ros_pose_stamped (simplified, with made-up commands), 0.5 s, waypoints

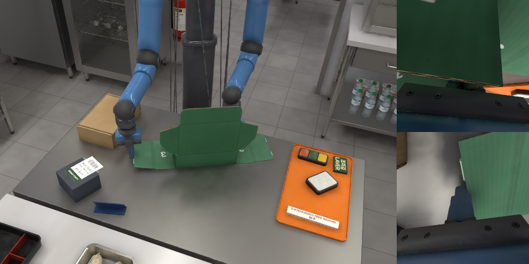R 478 -322 25, 1 4 -100, -6 100 4, 0. L 476 92 27, 56 1 -83, -7 100 -3, 6. Base. Camera 1594 -185 1111, -75 9 -66, 9 100 3
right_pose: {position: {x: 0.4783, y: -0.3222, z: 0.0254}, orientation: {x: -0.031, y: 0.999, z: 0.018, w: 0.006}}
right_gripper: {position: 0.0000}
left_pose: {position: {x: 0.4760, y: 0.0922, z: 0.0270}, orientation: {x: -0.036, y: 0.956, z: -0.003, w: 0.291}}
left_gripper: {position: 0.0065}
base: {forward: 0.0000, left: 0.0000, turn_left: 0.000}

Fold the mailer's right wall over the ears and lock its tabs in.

right_pose: {position: {x: 0.4744, y: -0.2783, z: 0.1023}, orientation: {x: -0.024, y: 0.990, z: 0.126, w: 0.059}}
left_pose: {position: {x: 0.4762, y: 0.0908, z: 0.0247}, orientation: {x: -0.031, y: 0.956, z: 0.011, w: 0.290}}
left_gripper: {position: 0.0000}
base: {forward: 0.0000, left: -0.0001, turn_left: 0.000}
